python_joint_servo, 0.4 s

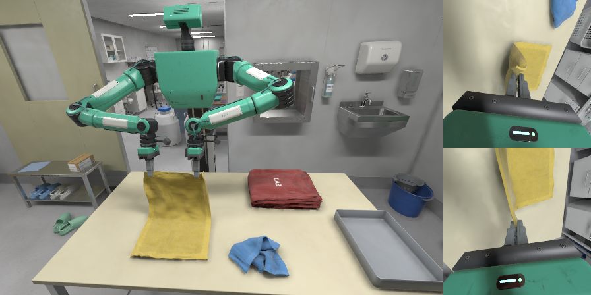R joints 62 36 -87 114 -133 83 -11, 525 -112 214, 29 1 -96, 96 1 29, 3. L joints 79 32 -107 112 54 -72 0, 531 96 216, 29 0 -96, 96 0 29, 4. Torso joints 843. Base. Camera 1257 277 679, -90 -9 -42, -8 100 -4
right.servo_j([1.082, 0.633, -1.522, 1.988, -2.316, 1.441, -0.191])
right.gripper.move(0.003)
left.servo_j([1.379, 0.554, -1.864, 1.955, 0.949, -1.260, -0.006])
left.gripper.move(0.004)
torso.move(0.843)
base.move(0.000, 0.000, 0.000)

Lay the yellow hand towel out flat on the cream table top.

right.servo_j([0.997, 0.643, -1.575, 2.029, -2.401, 1.419, -0.129])
right.gripper.move(0.001)
left.servo_j([1.306, 0.547, -1.926, 1.995, 0.854, -1.245, 0.085])
left.gripper.move(0.002)
